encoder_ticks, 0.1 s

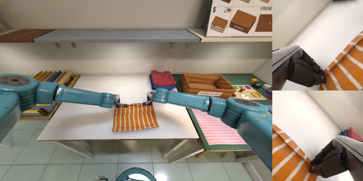R joints 72 29 -89 92 31 -62 69, 558 -99 796, 0 0 -100, 99 14 0, 0, tips 15 37 125, 20 51 126, 5 50 126. L joints 92 29 -119 100 35 -60 101, 535 129 797, 0 0 -100, -100 -5 0, 0, tips 15 -37 126, 20 -50 125, 4 -51 126. Torso joints 282. Base. Head 0 46. Camera 158 0 1339, 70 0 -72, 0 -100 0
2865,2381,1031,3098,2402,1344,2838,0,15,37,125,20,51,126,5,50,126,3096,2374,696,3185,2442,1367,3199,0,15,-37,126,20,-50,125,4,-51,126,282,0,0,2048,2048,2569

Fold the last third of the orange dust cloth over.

2864,2380,1030,3095,2402,1346,2838,0,20,72,108,18,27,114,5,37,119,3095,2374,695,3183,2443,1368,3199,0,19,-74,108,19,-29,114,5,-40,119,282,0,0,2048,2048,2567
